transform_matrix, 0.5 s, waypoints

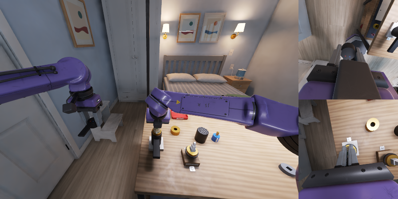R 511 -11 147, 42 0 -91, 0 -100 0, 8. L 443 259 211, 0 0 -100, 0 -100 0, 41. Base. Camera 141 6 502, 87 5 -50, 6 -100 0
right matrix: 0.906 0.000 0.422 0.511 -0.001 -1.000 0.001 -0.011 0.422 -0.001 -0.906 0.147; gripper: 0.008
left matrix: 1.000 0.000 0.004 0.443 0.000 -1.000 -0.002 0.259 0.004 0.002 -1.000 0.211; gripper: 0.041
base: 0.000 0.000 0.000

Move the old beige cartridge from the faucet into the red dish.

right matrix: 0.906 0.000 0.422 0.511 0.000 -1.000 0.001 -0.011 0.422 -0.001 -0.906 0.177; gripper: 0.000
left matrix: 1.000 0.000 0.004 0.443 0.000 -1.000 -0.001 0.260 0.004 0.001 -1.000 0.211; gripper: 0.030
base: 0.000 0.000 -0.001
